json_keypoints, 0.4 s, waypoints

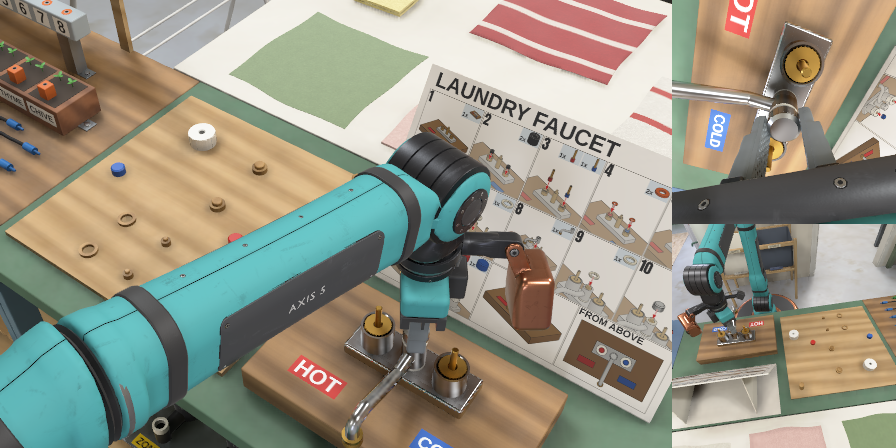R 534 -152 124, 0 0 -100, 91 42 0, 29. Camera 4 -327 873, 61 32 -72, 47 -88 0
{"arm": {"points": [534.0, -152.0, 243.7, 511.7, -162.0, 123.7, 556.2, -141.3, 123.8]}}

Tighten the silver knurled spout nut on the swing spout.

{"arm": {"points": [534.2, -152.5, 243.5, 518.4, -141.4, 123.5, 550.2, -163.0, 123.5]}}
